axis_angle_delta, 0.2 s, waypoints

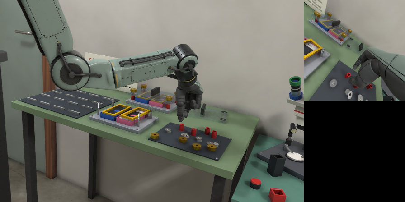R 504 -371 62, 0 0 -100, 99 -16 0, 16, tips 20 32 149, 20 81 150, 8 53 90, -13 48 80. Camera -491 -542 431, 91 27 -31, 31 -95 8

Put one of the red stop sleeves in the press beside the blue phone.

position: 0.0 0.0 0.1; rotation: 0.06 -0.45 0.89 0.1; gripper: 1.6; thumb: 0.0 0.0 0.0; index: 0.0 0.0 0.0; middle: -0.1 0.0 0.0; ring: 0.0 0.0 0.0
